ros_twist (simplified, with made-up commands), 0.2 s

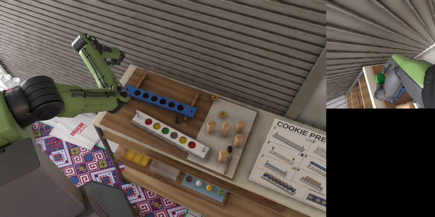R 422 -473 113, 2 0 -100, -18 -98 0, 16, tips 17 25 107, 18 67 108, 6 44 66, -10 41 59. Base. Camera -528 -269 1210, 48 -22 -85, -48 -88 -4

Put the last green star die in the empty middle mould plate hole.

twist: {linear: {x: 0.000, y: 0.000, z: 0.000}, angular: {x: 0.00, y: 0.00, z: 0.00}}
gripper: {position: 0.013}
thumb: {thumb_x: 0.000, thumb_y: 0.000, thumb_z: 0.000}
index: {index_x: 0.000, index_y: 0.000, index_z: 0.000}
middle: {middle_x: 0.000, middle_y: 0.000, middle_z: 0.000}
ring: {ring_x: 0.000, ring_y: 0.000, ring_z: 0.000}
cmd_vel: {linear: {x: -0.005, y: 0.000}, angular: {z: -0.23}}
